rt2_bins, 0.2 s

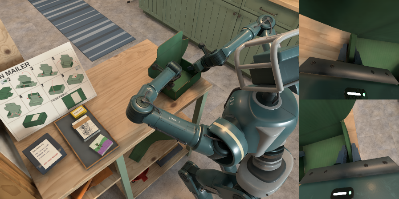R 461 -116 903, 66 -1 -75, 2 -100 2, 17. L 482 96 868, 37 0 -93, 0 -100 0, 16. Base. Camera -89 662 1761, 48 -41 -77, -67 -75 -2

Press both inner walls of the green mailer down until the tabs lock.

0 111 128 126 128 128 128 218 128 128 128 128 128 128 218 128 128 128
